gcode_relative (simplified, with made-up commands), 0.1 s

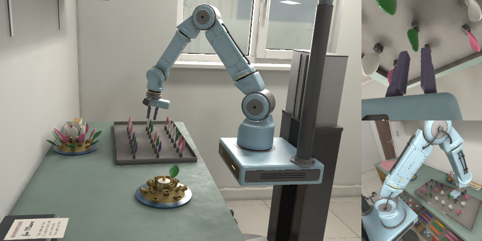R 481 -241 89, 16 -4 -99, 97 -17 17, 19. Base. Camera 580 1326 508, -15 -95 -27, -99 14 4

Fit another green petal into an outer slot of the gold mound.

G91 G1 X1.0 Y-0.1 Z-5.2 A0.0 B0.2 C0.2 S18.5
